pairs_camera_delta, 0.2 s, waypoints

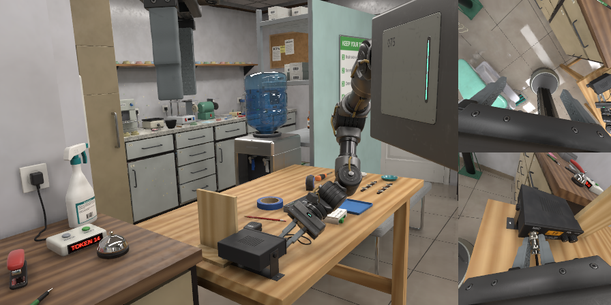R 161 263 1098, -75 61 -27, -66 -62 43, 18. L -50 -68 375, 6 98 19, 1 -19 98, 110. Base. Camera 535, -5 -98 -19

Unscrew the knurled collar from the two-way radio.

R: position x=+1 y=+1 z=-2 rotation rx=+26.0 ry=-7.2 rz=+29.2 grip=-18 | L: position x=+1 y=+0 z=-1 rotation rx=+0.0 ry=+0.0 rz=+0.1 | base forward=+0 left=+0 turn_left=-0.1
